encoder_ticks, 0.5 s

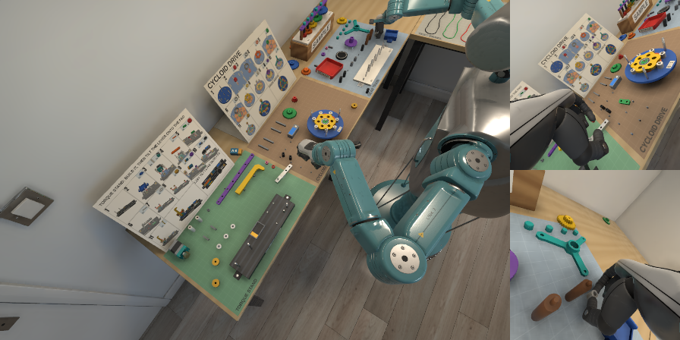R joints 87 72 -87 86 48 -73 88, 544 -564 1, 0 0 -100, 45 -90 0, 2, tips 18 34 106, 19 57 108, 6 43 69. L joints 119 85 -99 130 77 -62 31, 463 319 126, 0 0 -100, -96 30 0, 9, tips 17 -30 106, 18 -65 108, 6 -43 74. Torso joints 210. Base. Camera 283 739 916, 36 -33 -87, -83 -55 -13
3041,2866,1053,3027,2597,1216,3048,2,18,34,106,19,57,108,6,43,69,3398,3017,918,3525,2924,1343,2406,9,17,-30,106,18,-65,108,6,-43,74,210,0,0,2048

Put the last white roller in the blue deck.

3107,2877,1014,3043,2619,1194,3035,0,19,36,104,19,53,106,6,43,65,3400,3018,919,3525,2926,1341,2405,9,17,-29,106,18,-65,108,6,-43,74,209,0,0,2048
